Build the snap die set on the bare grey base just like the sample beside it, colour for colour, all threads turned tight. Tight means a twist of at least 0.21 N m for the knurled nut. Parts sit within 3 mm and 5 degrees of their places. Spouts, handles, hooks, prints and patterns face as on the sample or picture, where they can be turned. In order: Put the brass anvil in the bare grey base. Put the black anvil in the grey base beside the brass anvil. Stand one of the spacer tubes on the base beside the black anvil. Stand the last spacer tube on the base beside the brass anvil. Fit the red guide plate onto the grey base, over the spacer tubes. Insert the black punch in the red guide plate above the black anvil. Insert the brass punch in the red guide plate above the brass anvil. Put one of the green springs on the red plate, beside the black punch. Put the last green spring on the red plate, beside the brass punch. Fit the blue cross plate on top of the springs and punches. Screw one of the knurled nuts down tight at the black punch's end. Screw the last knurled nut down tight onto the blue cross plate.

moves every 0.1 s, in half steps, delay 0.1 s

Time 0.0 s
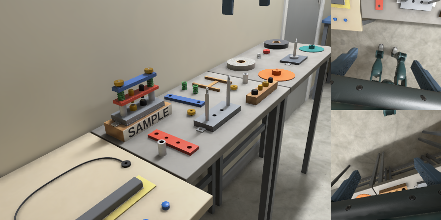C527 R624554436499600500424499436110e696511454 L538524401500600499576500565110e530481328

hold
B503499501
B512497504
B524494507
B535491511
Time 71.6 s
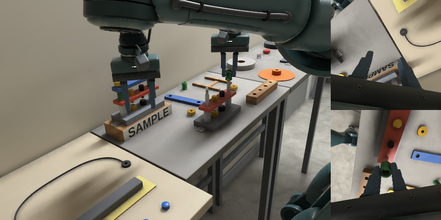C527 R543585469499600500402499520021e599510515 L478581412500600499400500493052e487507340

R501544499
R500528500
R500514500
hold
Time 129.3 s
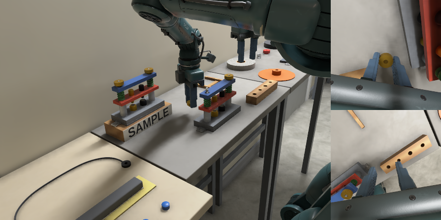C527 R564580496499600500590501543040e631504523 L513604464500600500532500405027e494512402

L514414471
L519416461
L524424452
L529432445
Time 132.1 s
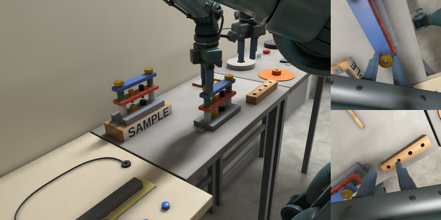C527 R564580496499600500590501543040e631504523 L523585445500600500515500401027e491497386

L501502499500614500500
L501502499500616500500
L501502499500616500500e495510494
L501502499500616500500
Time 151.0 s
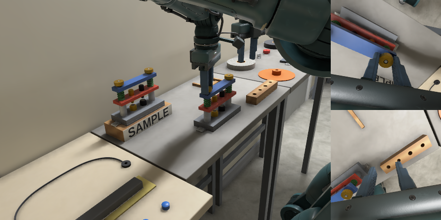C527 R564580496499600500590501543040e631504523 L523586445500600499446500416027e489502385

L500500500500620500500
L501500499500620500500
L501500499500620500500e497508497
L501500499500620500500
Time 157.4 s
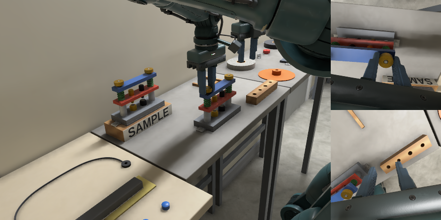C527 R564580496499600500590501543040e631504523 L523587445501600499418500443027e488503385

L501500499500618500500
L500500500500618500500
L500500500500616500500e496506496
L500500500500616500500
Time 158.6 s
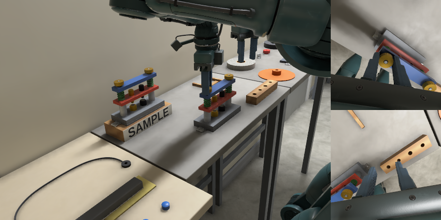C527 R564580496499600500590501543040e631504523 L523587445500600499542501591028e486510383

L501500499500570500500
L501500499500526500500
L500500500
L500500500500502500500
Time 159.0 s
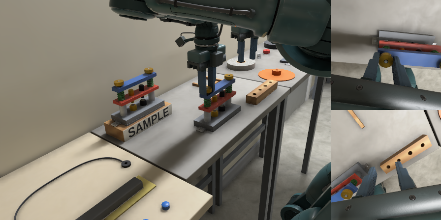C527 R564580496499600500590501543040e631504523 L523587444500600499575500566027e486510383

hold
hold
L500500500500500500513
hold
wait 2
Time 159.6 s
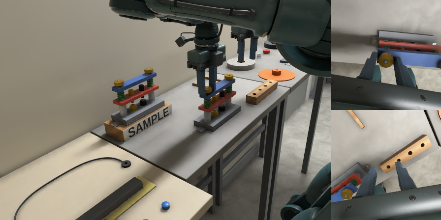C527 R564580496499600500590501543040e631504523 L523587444500600499575500566039e486510383

hold
hold
L500486500
L499472499
L494452487
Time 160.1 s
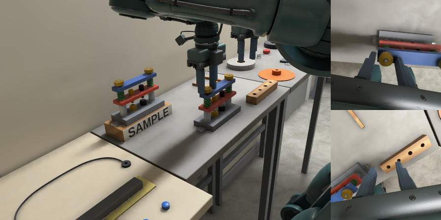C527 R564580496499600500590501543040e631504523 L523585444500600499575500566040e486510383

L487440471
L479446449
L471462432e491478414
L467472427e494488412
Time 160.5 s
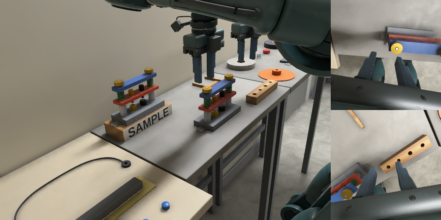C527 R564580496499600500590501543040e631504523 L520574436500600499575500566040e485505374

L471478432
L479486449
L487492471
L494496487
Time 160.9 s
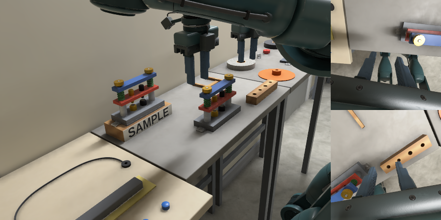C527 R564580496499600500590501543040e631504523 L515570424501600500575500566040e484504357

hold
hold
hold
hold
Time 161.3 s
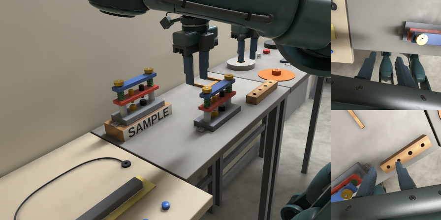C527 R564580496499600500590501543040e631504523 L514569423501600499575500566040e484504355

hold
hold
hold
hold
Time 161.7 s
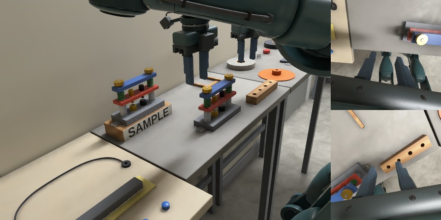C527 R564580496499600500590501543040e631504523 L514569423501600499575500566040e484504355

done
